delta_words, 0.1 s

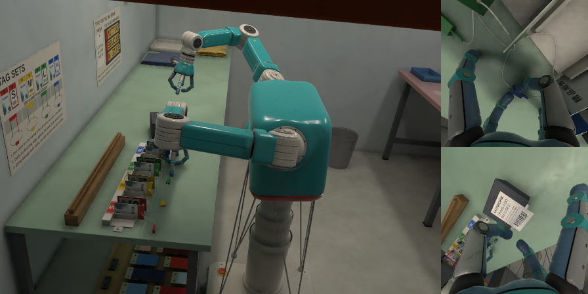R -126 602 1637, -20 97 -15, 98 19 -5, 14, tips 0 -13 111, 96 0 108, 0 14 111, -96 0 108. L -110 780 1330, 0 100 -1, -100 0 3, 9, tips 0 11 111, 75 0 121, 0 -11 112, -77 0 121. Base. Camera 788, 4 46 89, 100 -8 0

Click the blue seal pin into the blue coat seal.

R right 0t500500500i500500500m500500500r500500500 L down 3 tipnear 1 open 12t500506500i515500492m500494500r487500492 B500500500
